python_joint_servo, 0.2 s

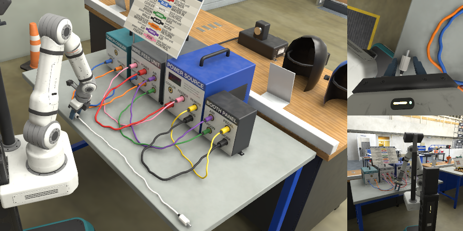R joints -46 15 142 50 31 -133, 227 297 15, -26 30 -92, 74 67 1, 43. Torso joints 460. Base. Camera 35 -1289 1162, 33 74 -59, 93 -36 7
arm.servo_j([-0.794, 0.268, 2.471, 0.878, 0.546, -2.313])
arm.gripper.move(0.043)
torso.move(0.460)
base.move(0.000, 0.000, 0.000)

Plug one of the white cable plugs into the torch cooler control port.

arm.servo_j([-0.795, 0.271, 2.470, 0.881, 0.544, -2.315])
arm.gripper.move(0.003)
